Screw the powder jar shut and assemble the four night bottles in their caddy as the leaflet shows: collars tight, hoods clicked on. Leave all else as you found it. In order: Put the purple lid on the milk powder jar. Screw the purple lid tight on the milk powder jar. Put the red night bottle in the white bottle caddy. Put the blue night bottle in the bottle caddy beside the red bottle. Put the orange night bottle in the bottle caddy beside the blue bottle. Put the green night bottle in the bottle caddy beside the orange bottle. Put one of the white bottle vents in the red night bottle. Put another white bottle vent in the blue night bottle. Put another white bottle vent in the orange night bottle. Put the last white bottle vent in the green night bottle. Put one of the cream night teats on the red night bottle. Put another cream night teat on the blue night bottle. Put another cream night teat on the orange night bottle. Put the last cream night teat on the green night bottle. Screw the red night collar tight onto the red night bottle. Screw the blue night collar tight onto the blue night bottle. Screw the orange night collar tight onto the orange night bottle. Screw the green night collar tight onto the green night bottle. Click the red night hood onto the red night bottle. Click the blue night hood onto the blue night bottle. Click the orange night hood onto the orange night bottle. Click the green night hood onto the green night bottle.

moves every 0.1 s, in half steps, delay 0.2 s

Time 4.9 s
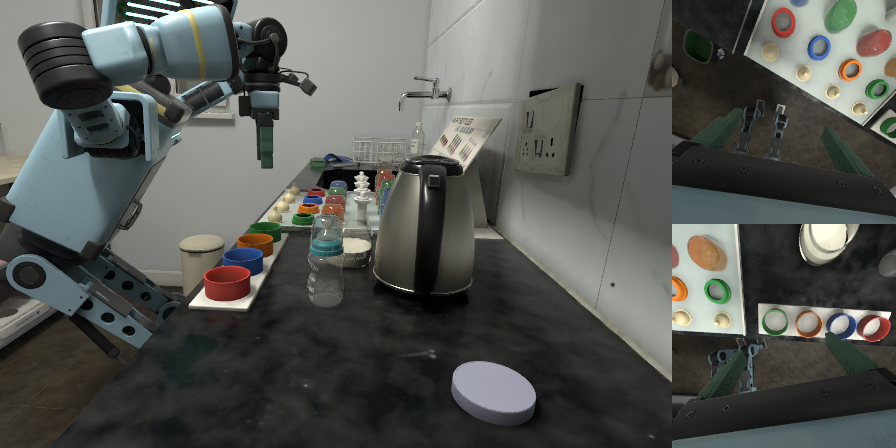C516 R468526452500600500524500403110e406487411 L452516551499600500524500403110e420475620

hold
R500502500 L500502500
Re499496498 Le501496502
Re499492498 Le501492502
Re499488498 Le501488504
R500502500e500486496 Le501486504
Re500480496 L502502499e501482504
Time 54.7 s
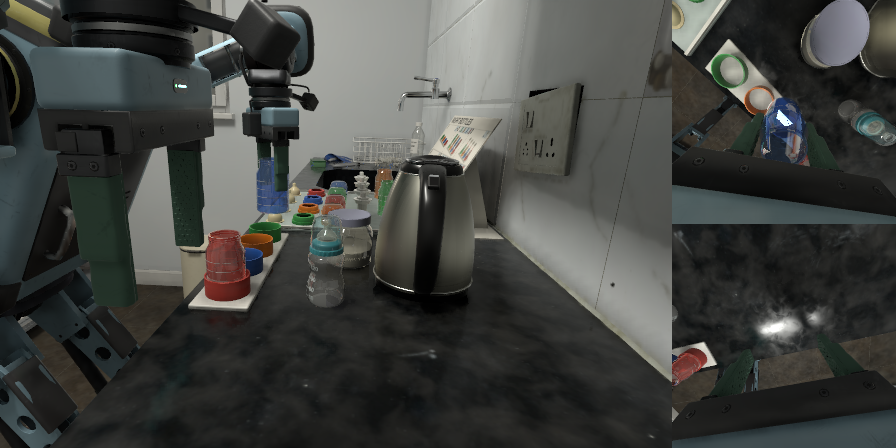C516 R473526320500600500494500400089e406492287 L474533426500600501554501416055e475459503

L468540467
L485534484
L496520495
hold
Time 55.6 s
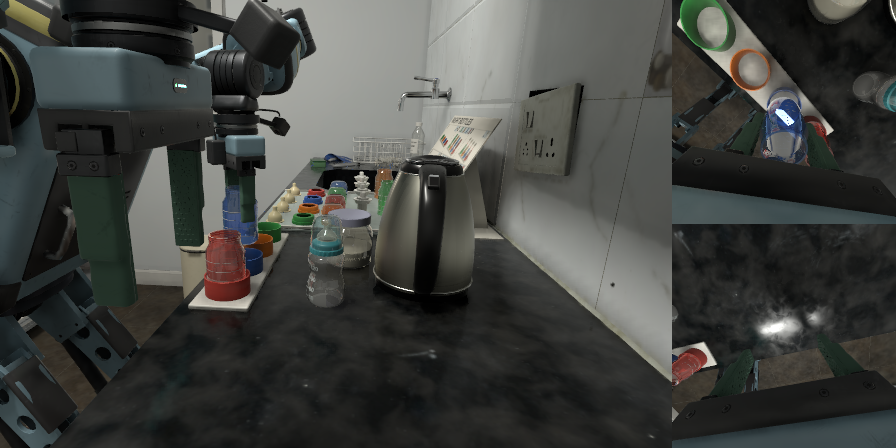C516 R473526320500600500494500400089e406492287 L464543416500600500554500416055e476463489

L500540500e505516490
L502534499e505518490
L500526500e503514492
L500520500e502510495
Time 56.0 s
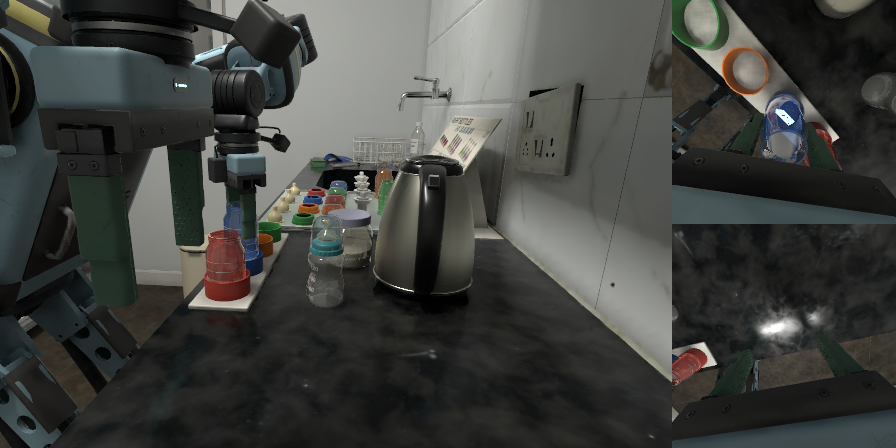C516 R473526320500600500494500400089e406491287 L464551416500600500553500416055e478467487

L500518500e502510495
Le500504496
hold
hold
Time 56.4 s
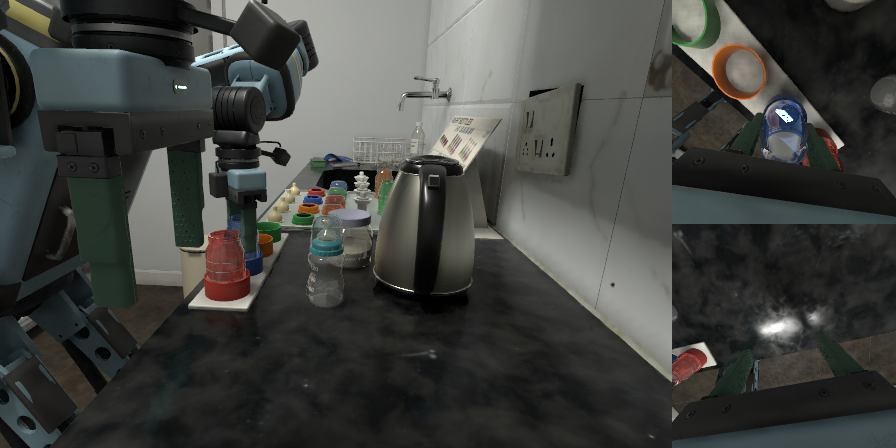C516 R473526320500600500494500400089e406492287 L464556416500600500554500416055e478469486

hold
L500502500500500500511
hold
hold
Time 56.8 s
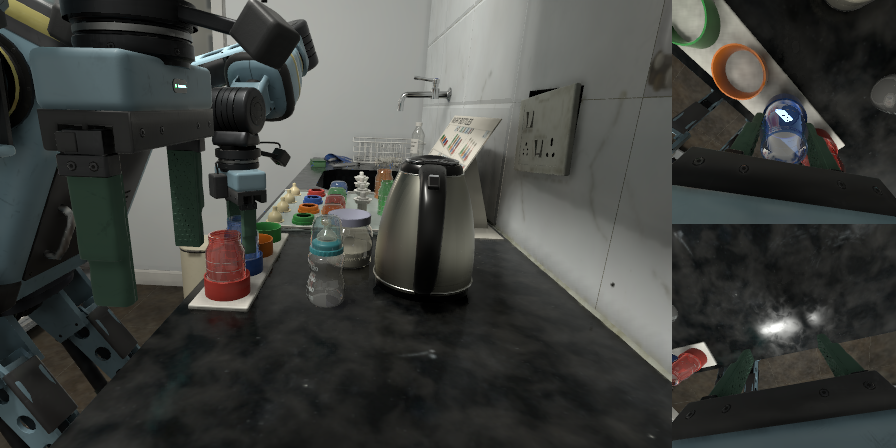C516 R473526320500600500494500400089e406491287 L464556416500600500553500416055e478469485

hold
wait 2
L500478500
L500452500
L500426500
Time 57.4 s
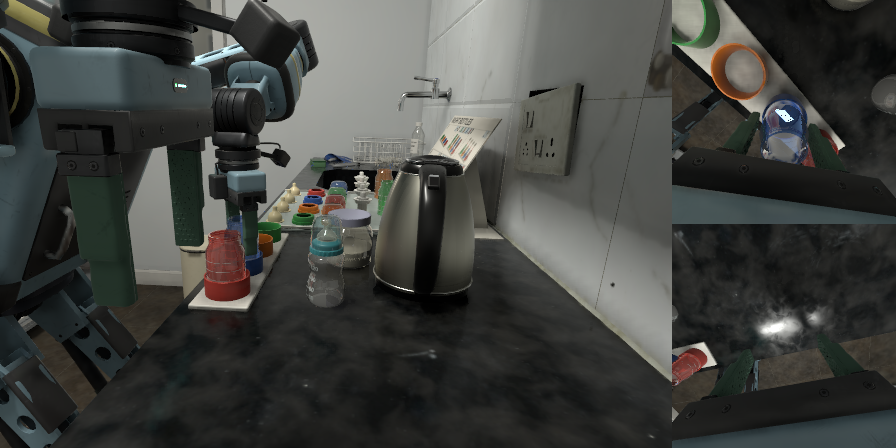C516 R473526320500600500494500400089e406491287 L464556416500600501553500416066e478469485

L502414506500500500510
L518424534
L533446567e489472582
L543470588e490488594
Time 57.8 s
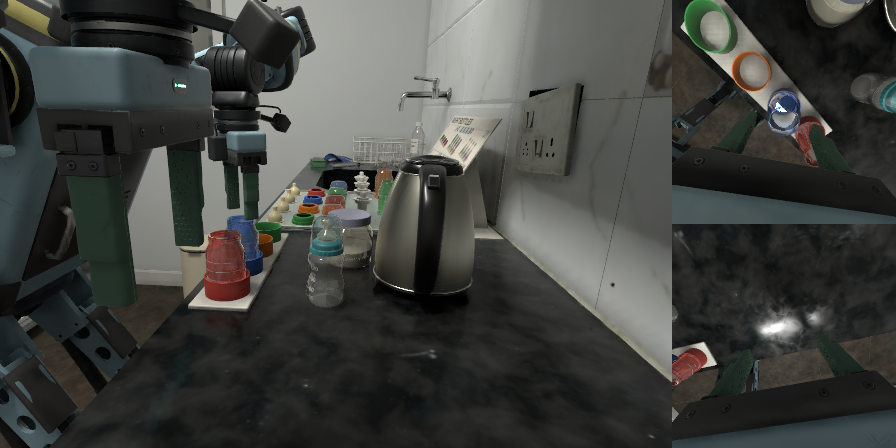C516 R473526320500600500494500400089e406491287 L465540417501600500553500416076e476462489

L548488595e489502603
L549500597e485512600
L549504599e480514596
L549502599e474516594
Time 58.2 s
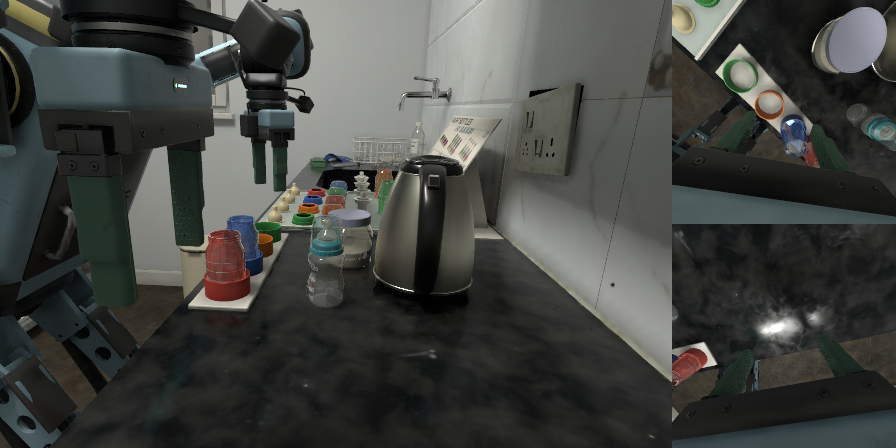C516 R473526320500600500494500400089e406491287 L475534436500600500554500416076e474459509

L547502600e470516587
L549504599
L549502599
L549502597
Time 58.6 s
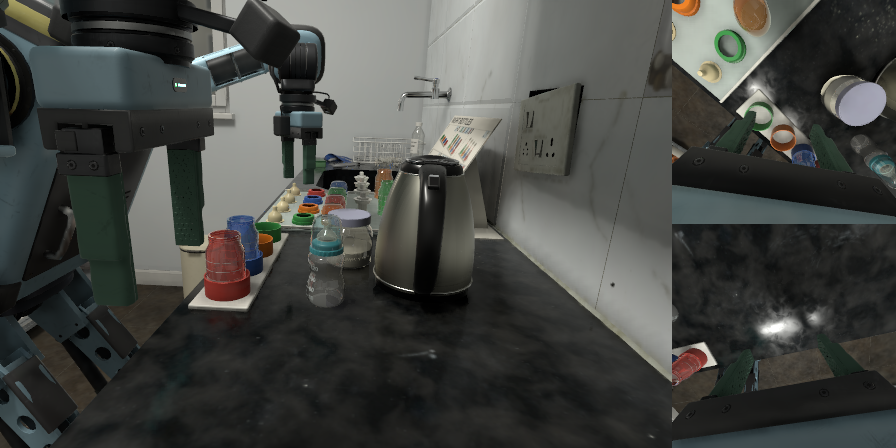C516 R473526320500600500494500400089e406492287 L485535458500600500553500415076e468463530

L549504597e462520562
L549504599e463516553
L549502599e464516546
L549502599e467518541
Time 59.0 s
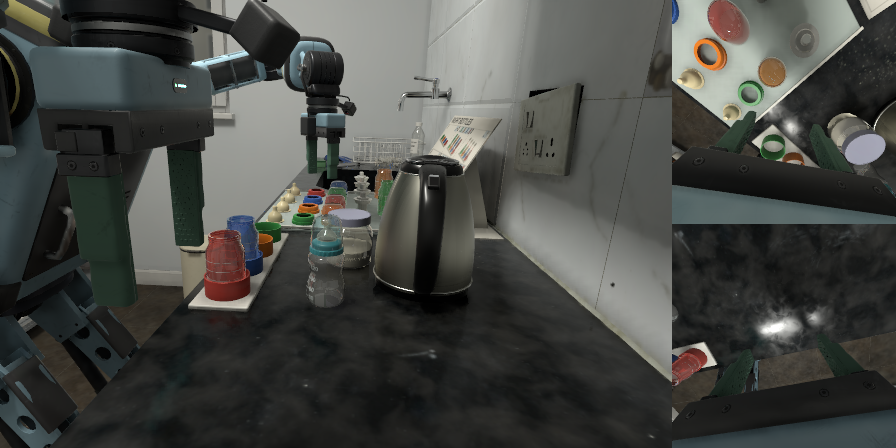C516 R473526320500600500494500400089e406492287 L496535480500600500553500415076e460468546

L549502599502500499500e471520535
L549502599e475518529
L549504599e479516523
L549504597e485514517
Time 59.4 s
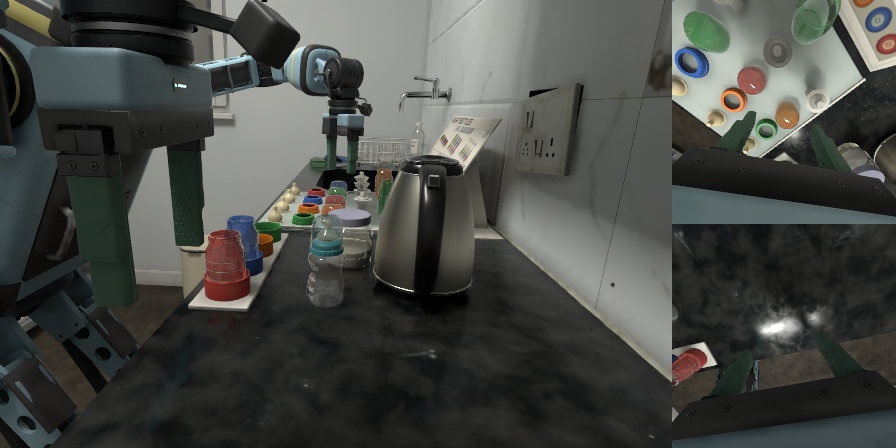C516 R473526320500600500494500400089e406492287 L507536501500600500553500415076e453472555

L549504597e491510510
L549502599
L547502600
L547502600
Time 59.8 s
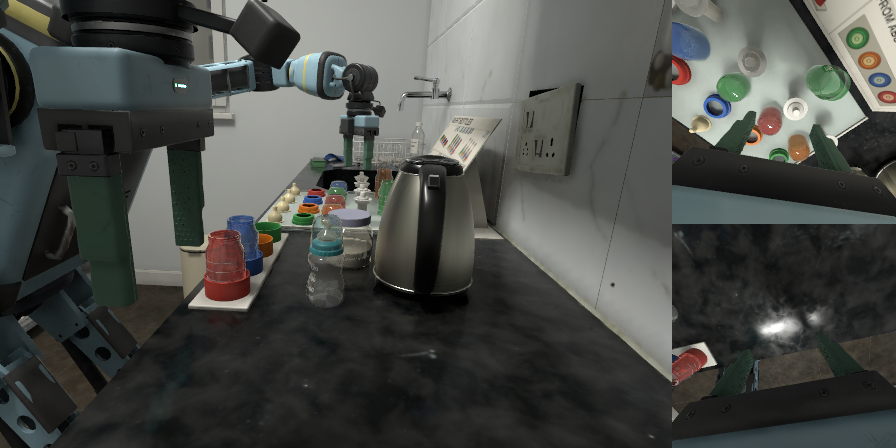C516 R473526320500600500494500400089e406491287 L518536523499600499553500415076e450476559

L549502597
L550502596
L550502594
L543502582
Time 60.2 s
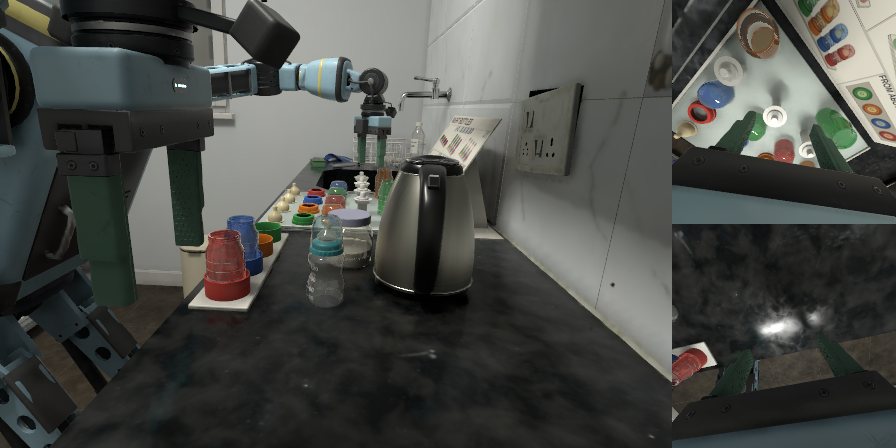C516 R473526320500600500494500400089e406491287 L529537545499600499553500415076e452478558

L536502570
L531502559504500499500
L526502546
L518502529
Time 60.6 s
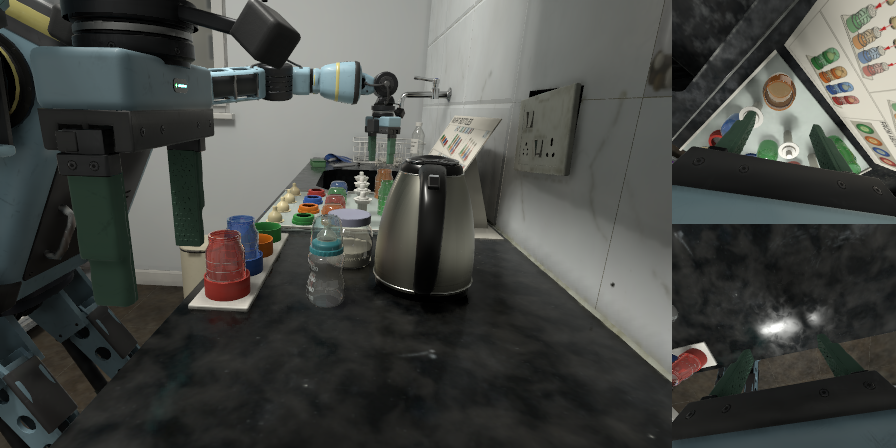C516 R473526320500600500494500400089e406491287 L537537562500600499553499415076e460482550

L509500512
hold
hold
hold
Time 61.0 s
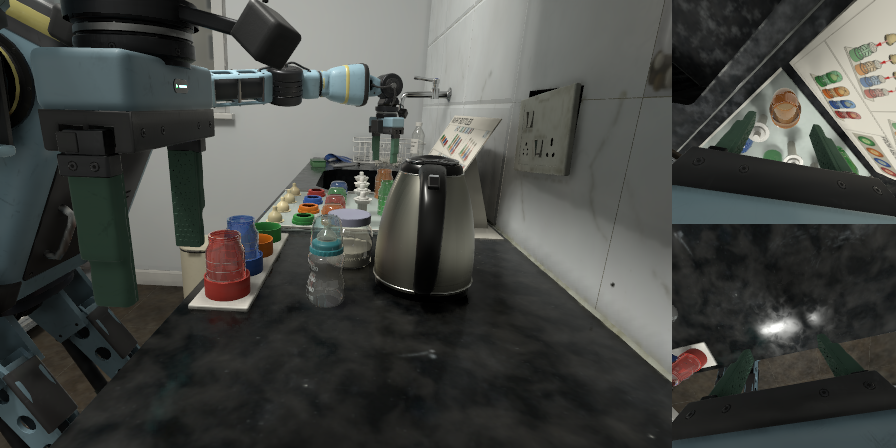C516 R474526320500600500494500400089e406491287 L540538568500600500553500415076e468485542

L504516499
L506534498
L504550499
L504558499
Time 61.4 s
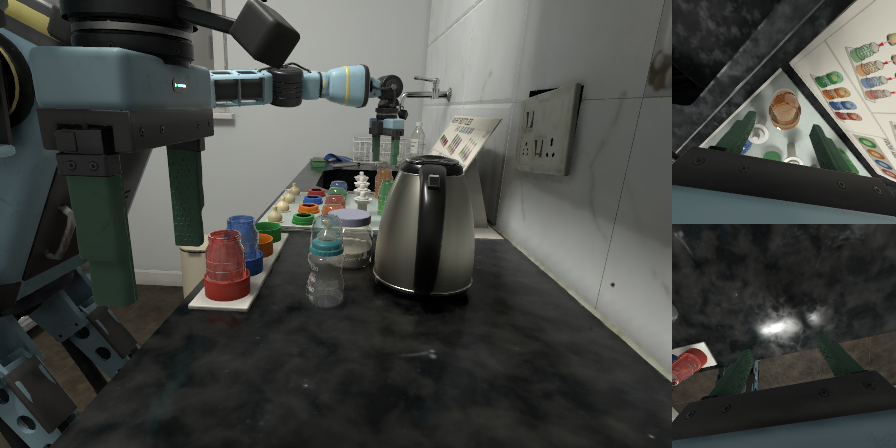C516 R473526320500600500494500400089e406491287 L541540567500600500553500415076e468485541

L502556499
L502546499
L500534500
L500526500
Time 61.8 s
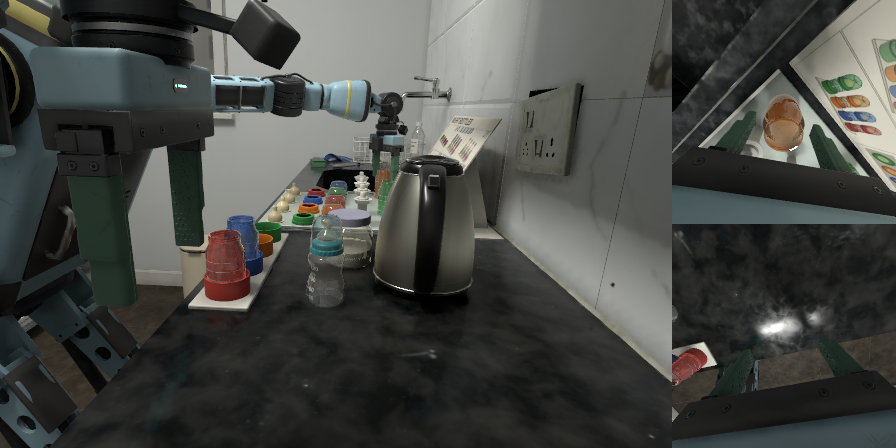C516 R473526320500600500494500400089e406491287 L541552567500600500553500415076e469491541

L501514502
hold
L500500500
L498500501500500500469
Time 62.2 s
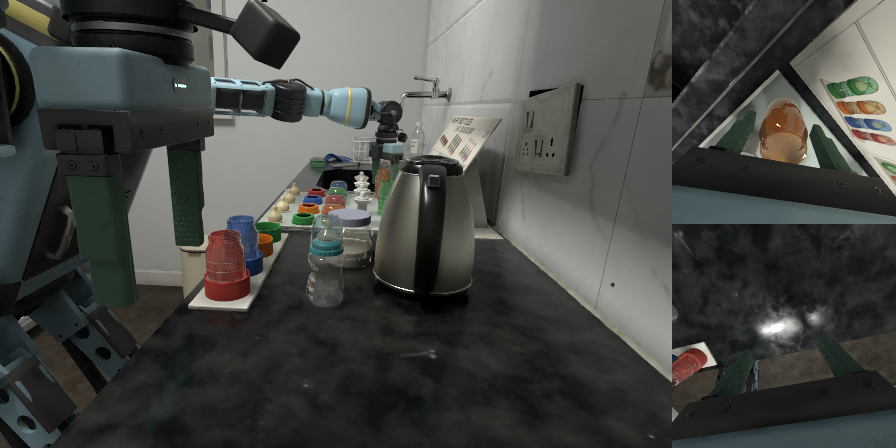C516 R473526320500600500494500400089e406491287 L541556567500600500553500415076e469495540

hold
hold
hold
hold
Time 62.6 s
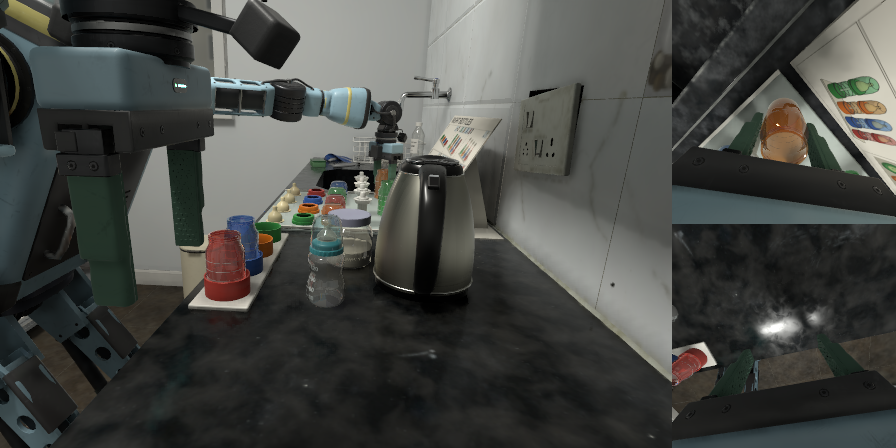C516 R473526320500600500494500400089e406491287 L541556567500600500553500415055e469494540

hold
L499478498
L499454496
L494430490
L488420479e476442531
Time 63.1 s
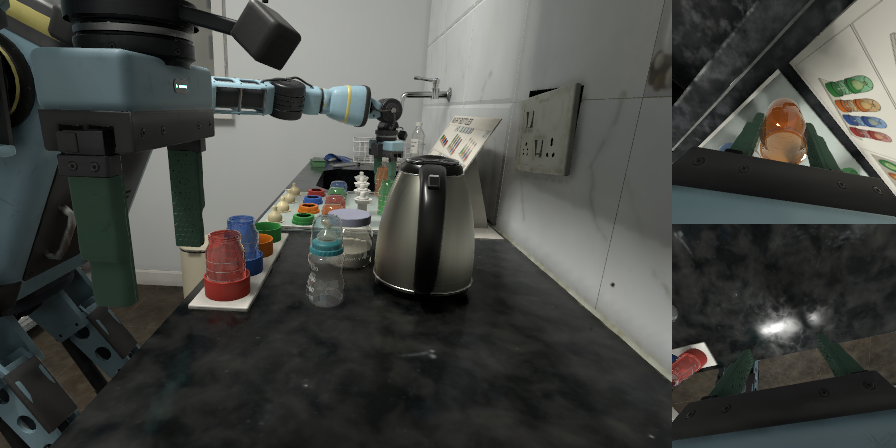C516 R474526320500600500494500400089e406491287 L541553567500600500553500415055e469493541

L480426465
L472442451
L465458438
L458472424498500501500
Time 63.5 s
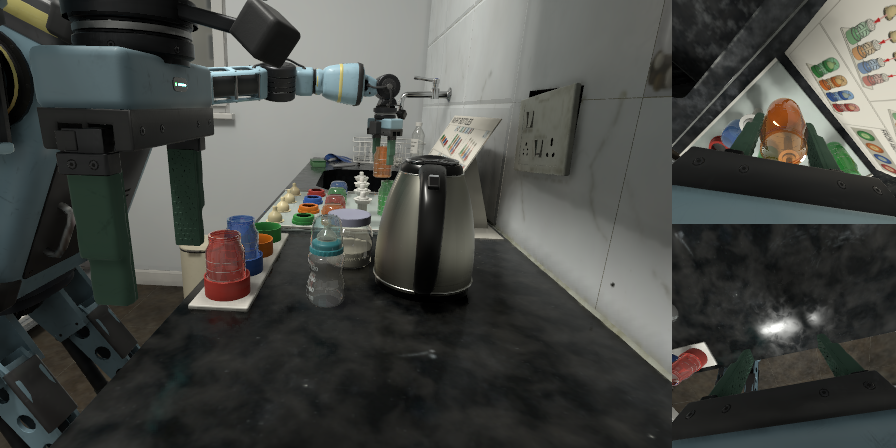C516 R473526320500600500494500400089e406491287 L538537561500600501553500415055e462482548

L451486414
L447494407
L446498405e471490520
L448500405e481490512
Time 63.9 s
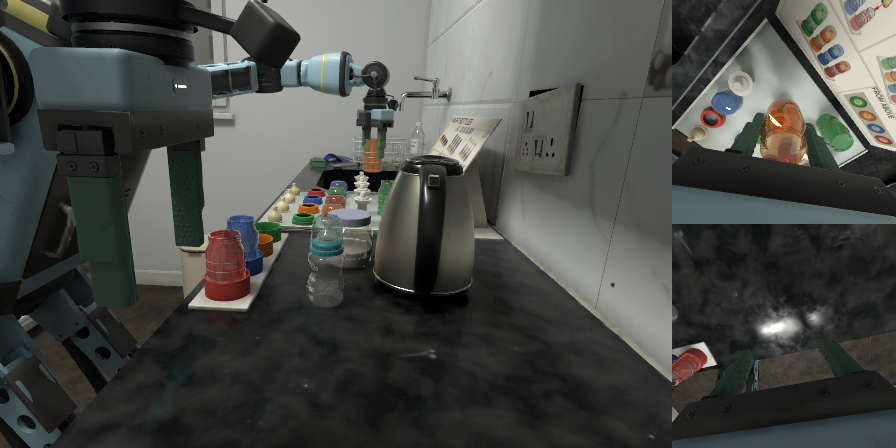C516 R473526320500600500494500400089e406491287 L528532545500600501553501415055e452477557

L448500405e486492508
L448498405e493490503
L448502405498500501500e501494497
L448500405e507488491
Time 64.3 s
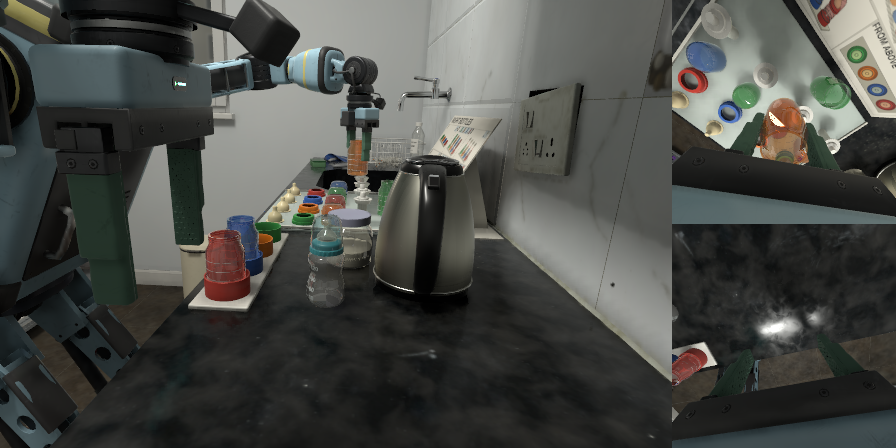C516 R473525320500600500494500400089e406491287 L516532524500600501553501415055e448475560

L448500405e512486487
L448500405e517486483
L448502405e523484476
L447500407498500501500e527484470
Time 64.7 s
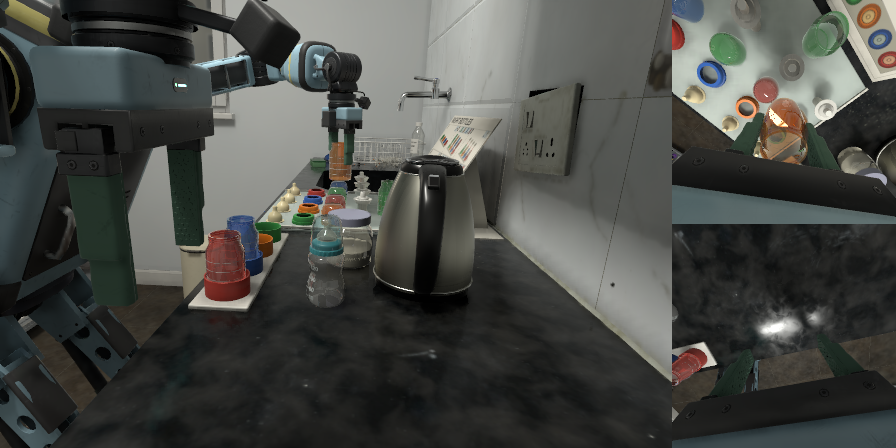C516 R473526320500600500494500400089e406491287 L504532504500600501553501415055e449472559

L448498406e529478465
L446500405e535478456
L446500405e536474449
L447502407e538476442
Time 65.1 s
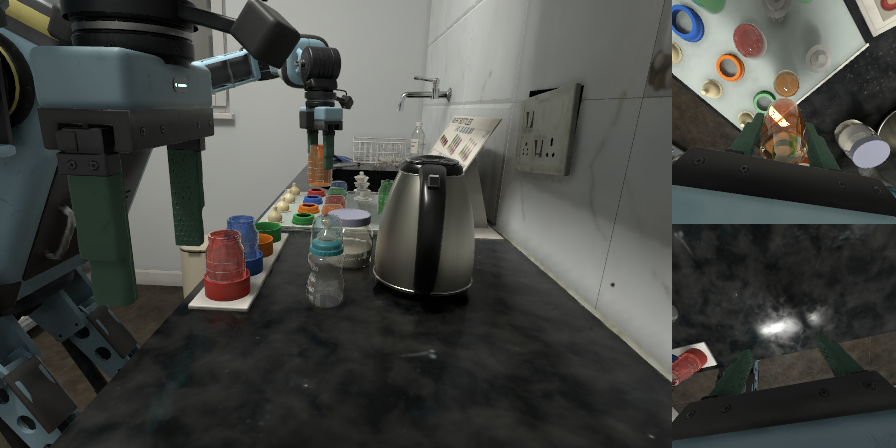C516 R473526320500600500494500400089e406491287 L493532483501600501554500416055e454468552

L448500406498500501500e539478435
L447500407e539480429
L447502407e536476422
L447508407e535480413
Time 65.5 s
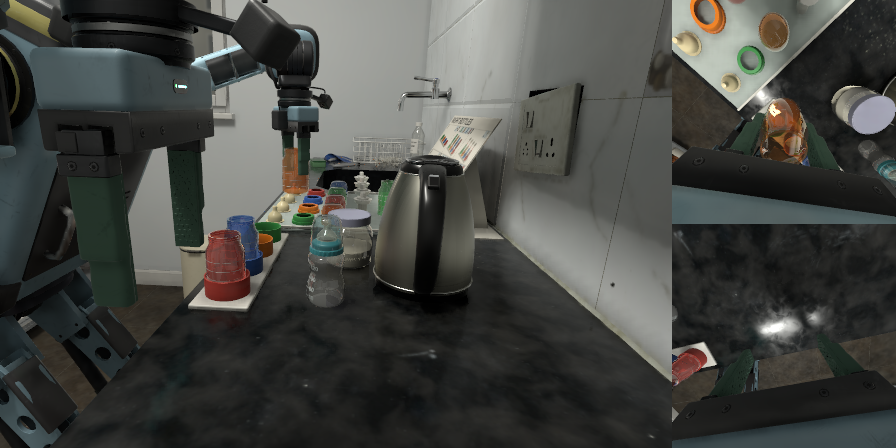C516 R473526320500600500494500400089e406492287 L481532463501600501554500416055e463463539

L451518412e532488412
L458534424499500503500e529500420
L469542443
L483542468
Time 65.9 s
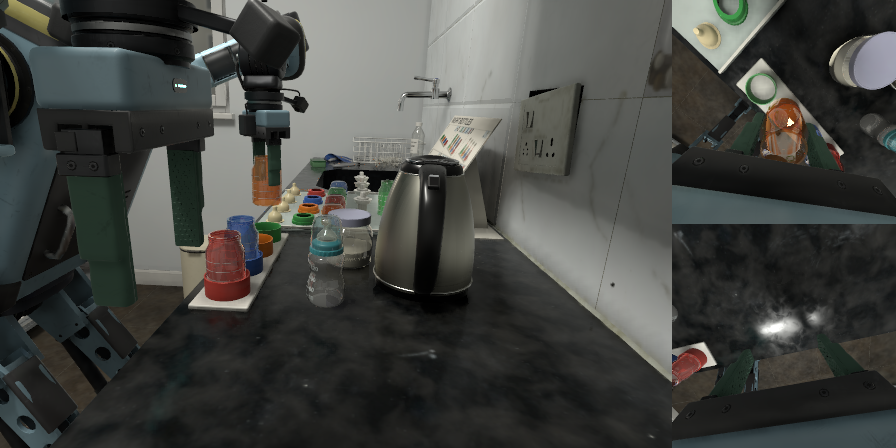C516 R473526320500600500494500400089e406491287 L469535443500600501554500416055e471459520

L493534488
L497518497
hold
hold
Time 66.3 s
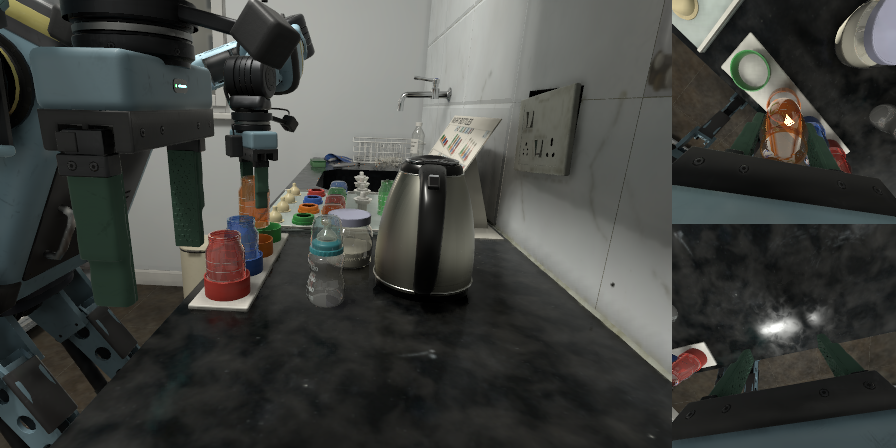C516 R473526320500600500494500400089e406492287 L466543437500600500554501416055e475462510

L503516501
L503534503
L501542502
L500542500
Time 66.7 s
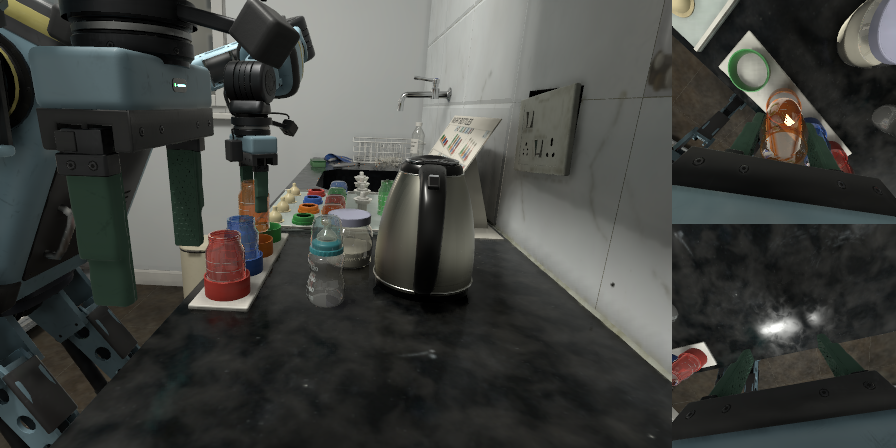C516 R473526320500600500494500400089e406491287 L466546437500600500554500416055e475463509

L500536500
L500528500
L500520500e503504497
L500516500
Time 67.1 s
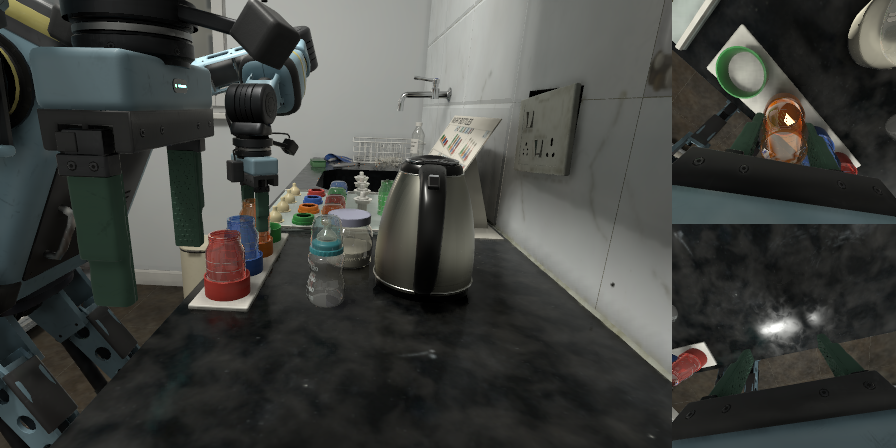C516 R473526320500600500494500400089e406492287 L466554437500600500554501416055e477468508

L500510500
hold
hold
L500504500
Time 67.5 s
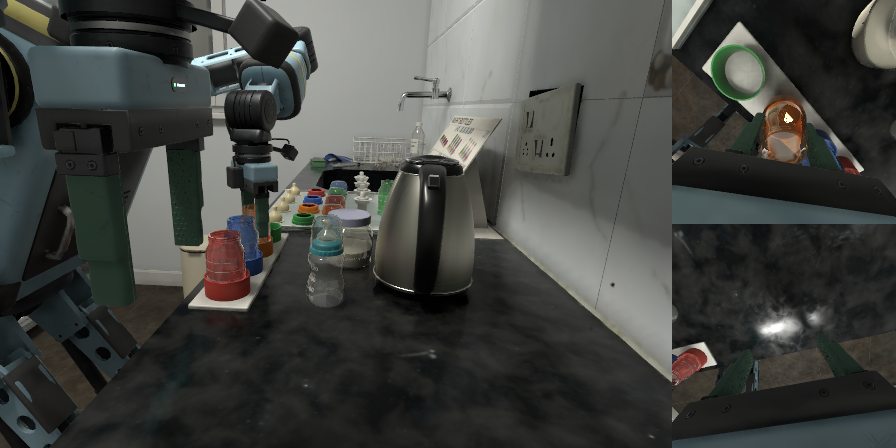C516 R473526320500600500494500400089e406492287 L466556437500600501554501416055e478469507

L500502500498500501511
hold
hold
hold
hold
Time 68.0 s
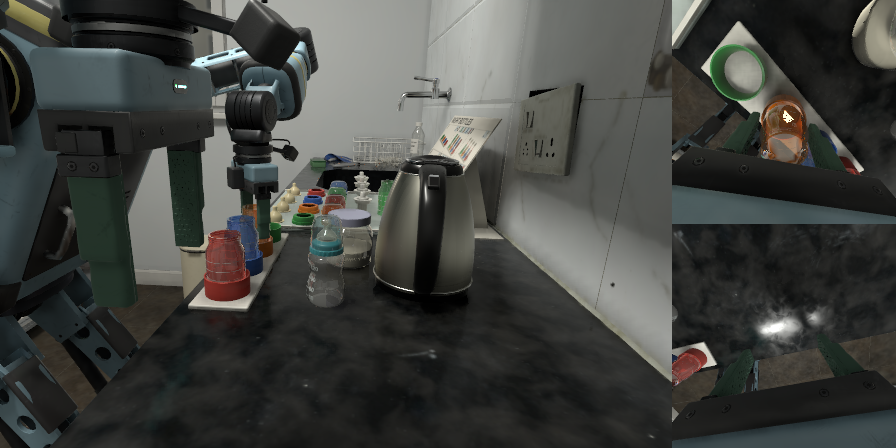C516 R473526320500600500494500400089e406492287 L466556437500600500554500416066e478469507

hold
L500478500
L500454500
L501428502
L502414506500500500510e477452524
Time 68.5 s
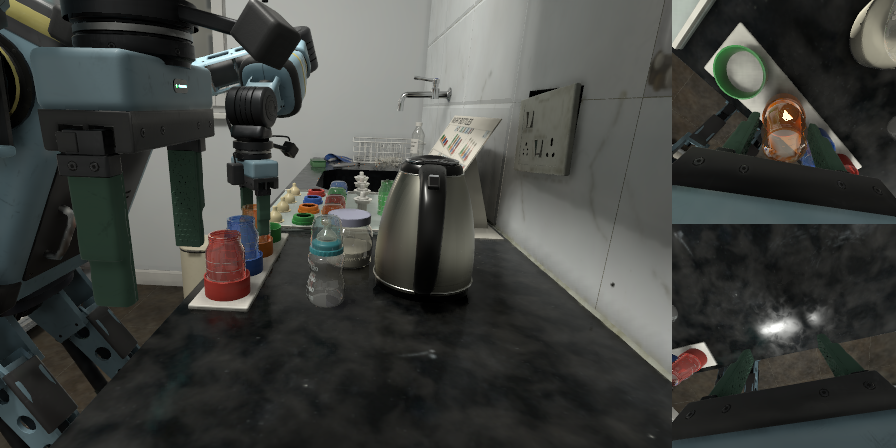C516 R474526320500600500494500400089e406492287 L466553437500600500554500416066e477468507

L520422524
L544440547
L563466568500500500500
L571488577
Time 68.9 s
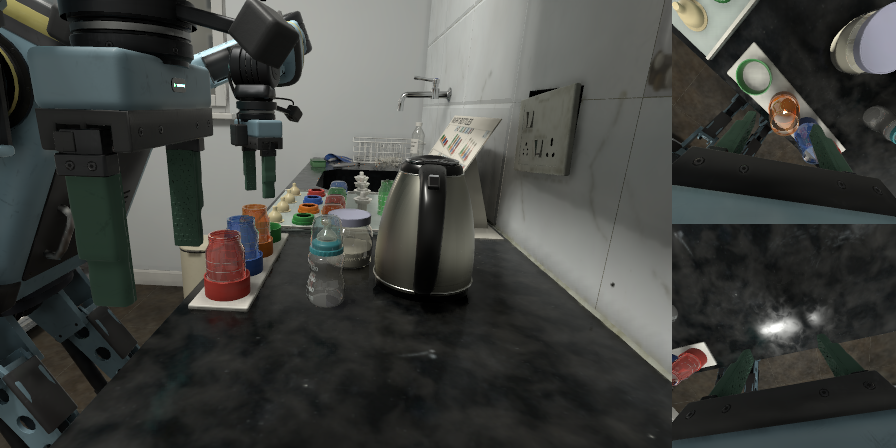C516 R473526320500600500494500400089e406491287 L469537441500600500554500416076e473460514

L574502580e477516567
L574504579e476518561
L574504579e480524553
L573506581502500499500e480520547
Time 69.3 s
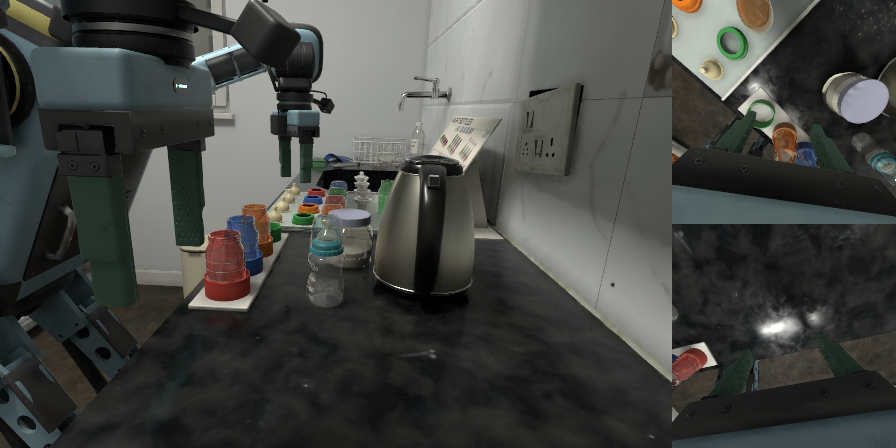C516 R473526320500600500494500400089e406492287 L485534458499600499554500416076e468462530

L574504580
L574504579
L574506579
L573506581
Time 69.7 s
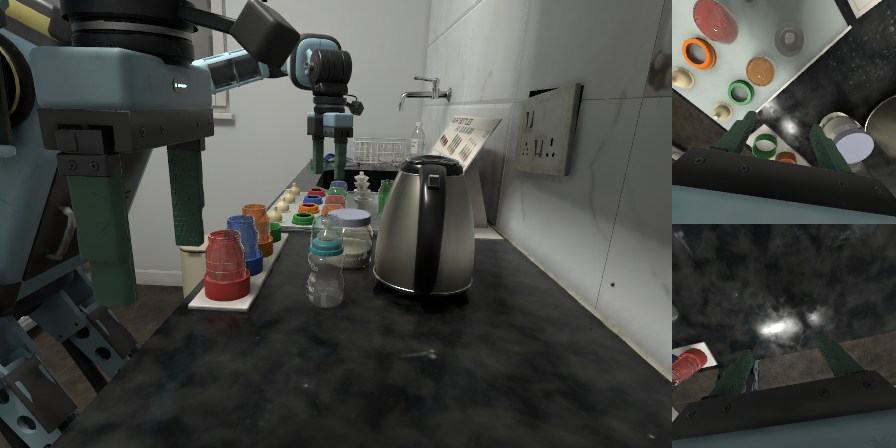C516 R473526320500600500494500400089e406492287 L501535475499600500553500415076e463467541

L574504580501500497500
L574504579e498512507
L572504579e506508498
L571504577
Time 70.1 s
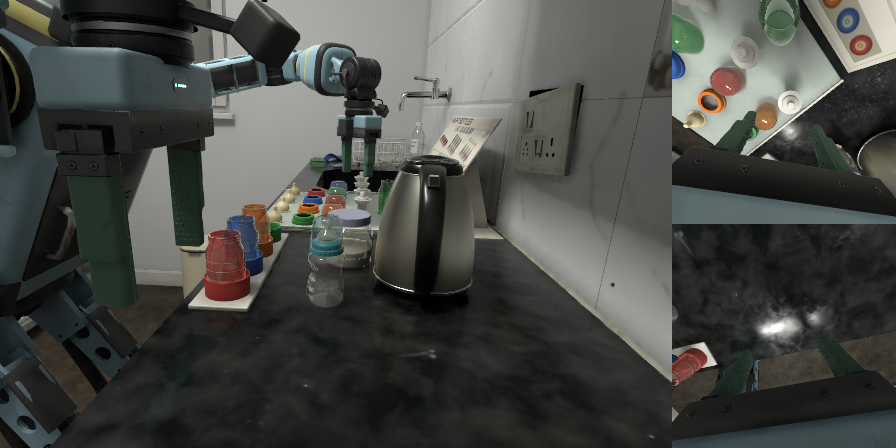C516 R473526320500600500494500400089e406492287 L517536492500600500553500415076e461472546

L568506574
L562504566502500499500
L548502550
L532502533
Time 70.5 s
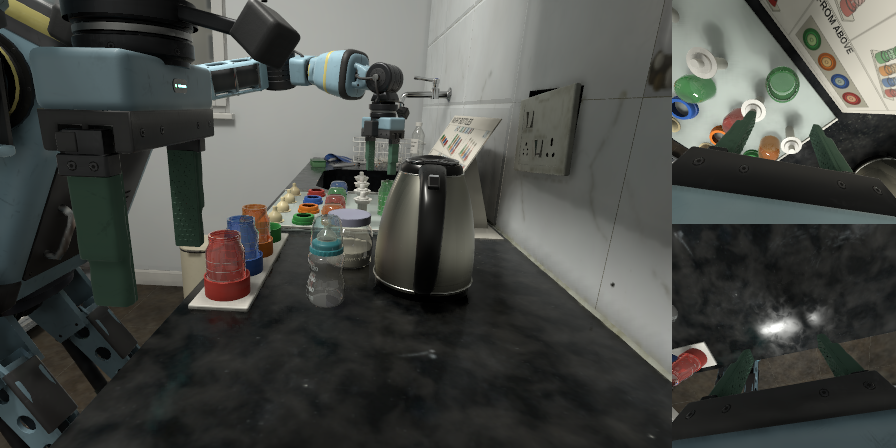C516 R473526320500600500494500400089e406491287 L532537509500600499553500415076e463475545

L517502515
hold
hold
hold
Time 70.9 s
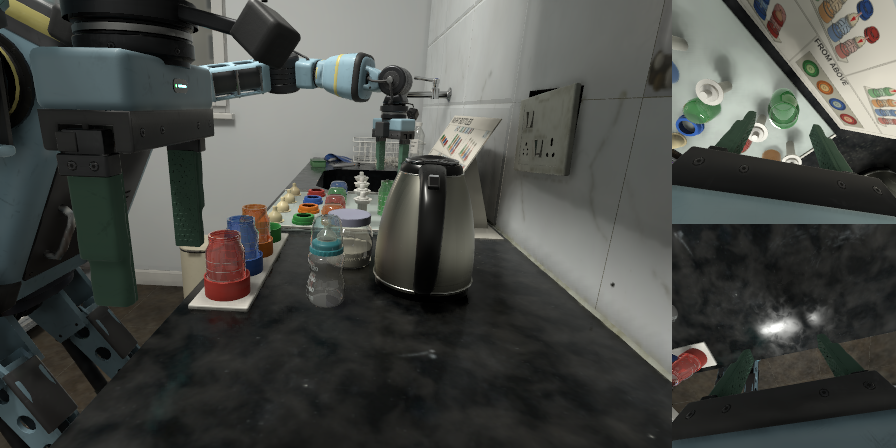C516 R473526320500600500494500400089e406491287 L538538515500600500553500415076e466477542

L500514500
L500532500
L500552500
L500560500
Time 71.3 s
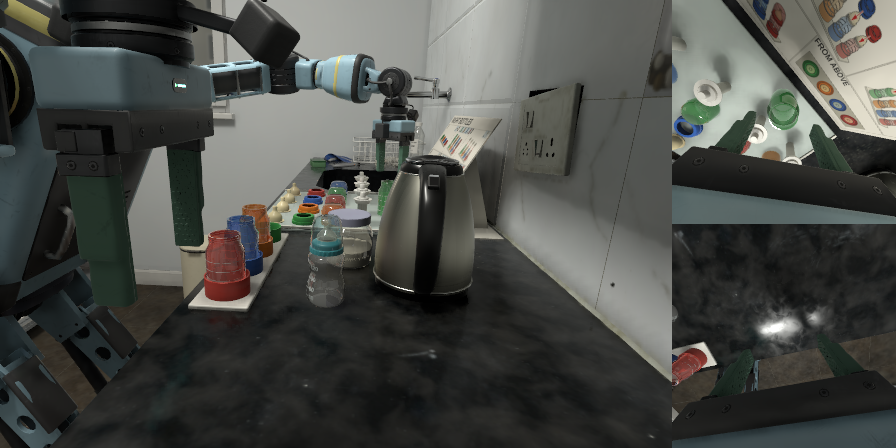C516 R473526320500600500494500400089e406491287 L538540515500600500553500415076e466477542

L500556500
L500546500
L500534500e505508496
L500526500
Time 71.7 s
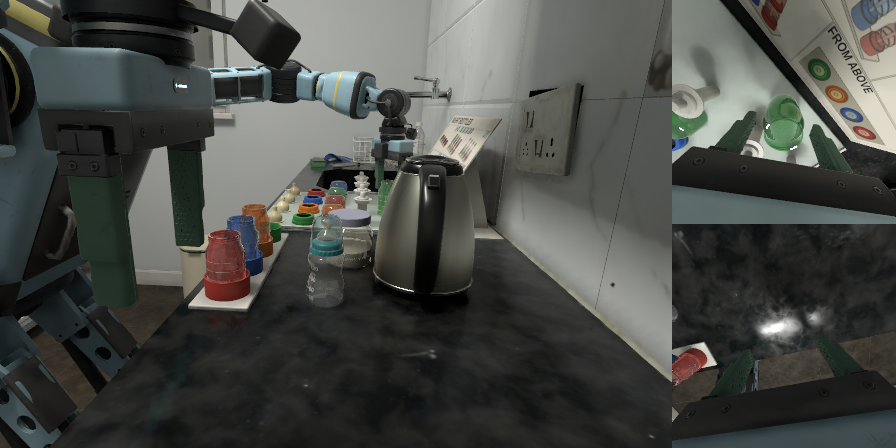C516 R473526320500600500494500400089e406491287 L538552515500600500553500415076e467483543

L500514500
hold
hold
L500500500500500500469
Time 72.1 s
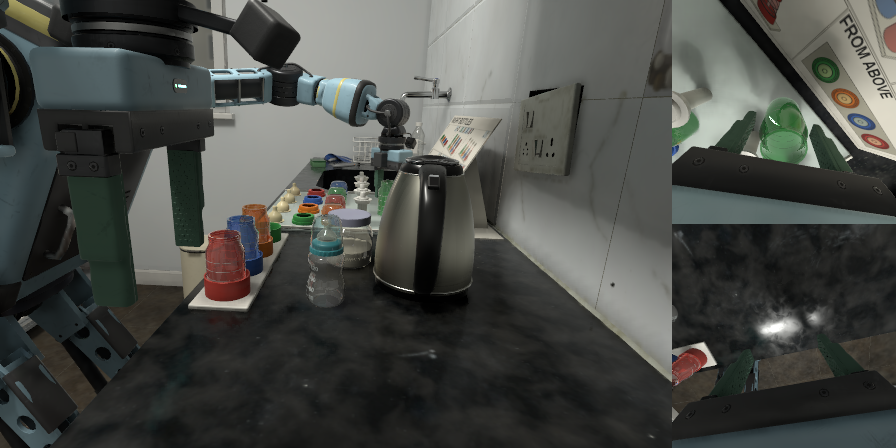C516 R473526320500600500494500400089e406492287 L538556515500600500553500415076e467484542

hold
hold
hold
hold
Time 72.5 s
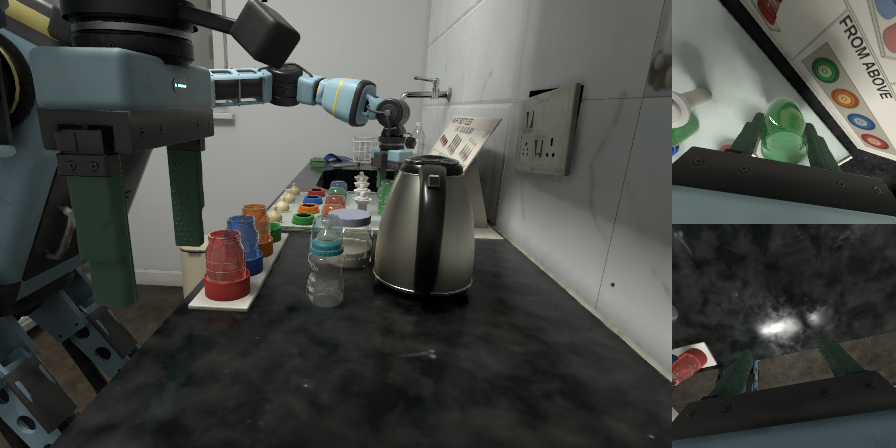C516 R473526320500600500494500400089e406491287 L538556515500600500553500415055e467484542

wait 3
L498478501
L498452501
L497424497
L490408491
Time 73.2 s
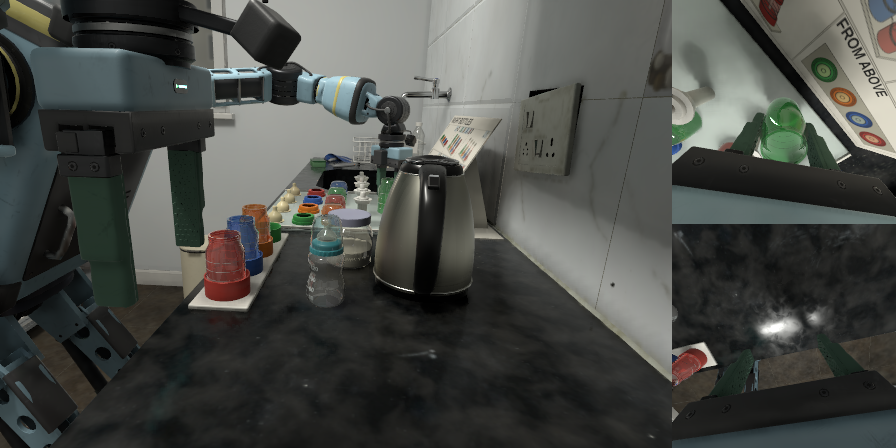C516 R474526320500600500494500400089e406492287 L538553515500600500553500415055e467484542

L478400483
L466404473
L446426456e475456514
L429456444
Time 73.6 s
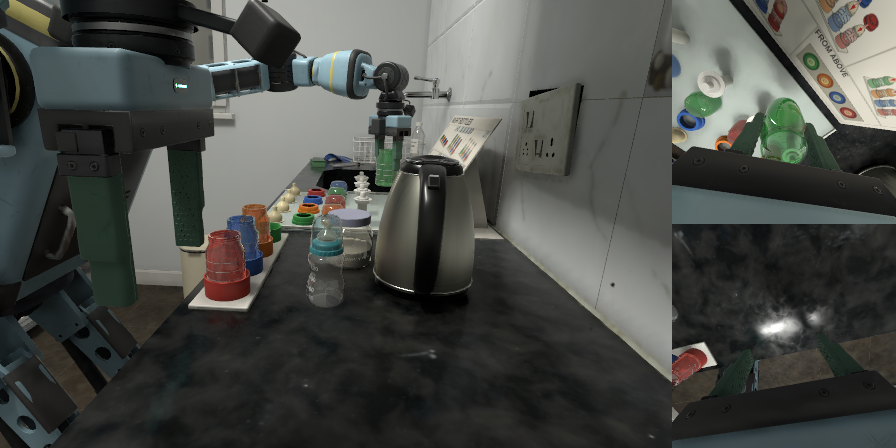C516 R473526320500600500494500400089e406491287 L535533513500600500553500415055e464476544

L421488434
L417514431
L415526430
L415528430e491492506
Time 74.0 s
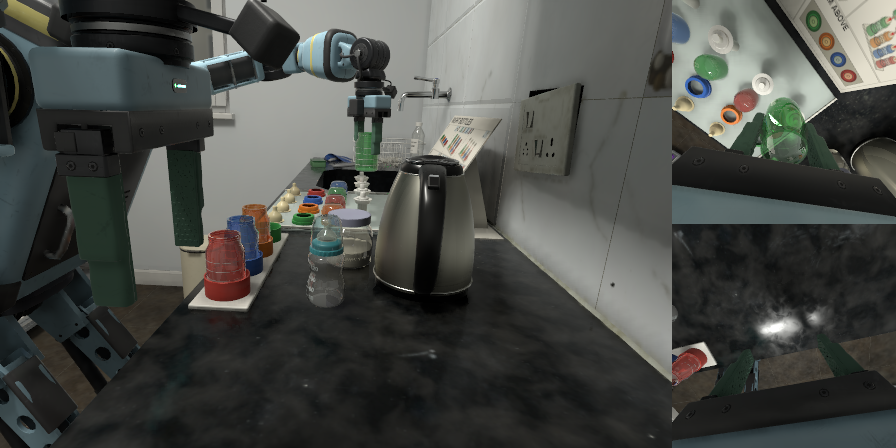C516 R473526320500600500494500400089e406491287 L519526500501600501553500415055e459469548

L415528430498500501500
L415530430
L415528430
L417528430
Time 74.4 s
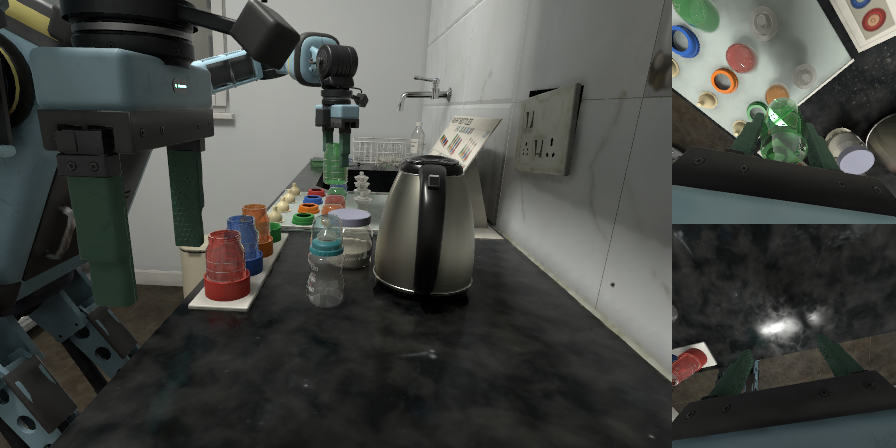C516 R473526320500600500494500400089e406492287 L500531486501600501554500416055e457468549

L417528431e522488468
L415528432e525484460
L421526436
L428524442
